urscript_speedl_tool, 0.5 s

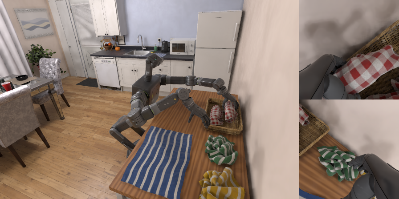R 266 631 825, 0 100 0, 92 0 -39, 94, tips 15 -8 124, 21 101 125, 4 101 126, -13 102 122, -27 98 106. L 594 726 1115, 1 100 0, -91 1 41, 69, tips 16 -11 125, 21 -97 126, 4 -93 126, -12 -90 122, -28 -92 108. Base. Camera 1674, -3 48 88, 100 6 0

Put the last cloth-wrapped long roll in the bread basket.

speedl(in_tool([0.000, 0.000, 0.000, 0.00, 0.00, 0.00]), a=5) # right
rq_move(5) # right
set_thumb([0.000, 0.000, 0.000]) # right
set_index([0.000, 0.000, 0.000]) # right
set_middle([0.000, 0.000, 0.000]) # right
set_ring([0.000, 0.000, 0.000]) # right
set_little([0.000, 0.000, 0.000]) # right
speedl(in_tool([0.006, 0.001, 0.077, 0.00, 0.00, 0.00]), a=5) # left
rq_move(111) # left
set_thumb([0.000, 0.000, 0.000]) # left
set_index([0.000, 0.000, 0.000]) # left
set_middle([0.000, 0.000, 0.000]) # left
set_ring([0.000, 0.000, 0.000]) # left
set_little([0.000, 0.000, 0.000]) # left
set_base([0.000, 0.000, 0.000])
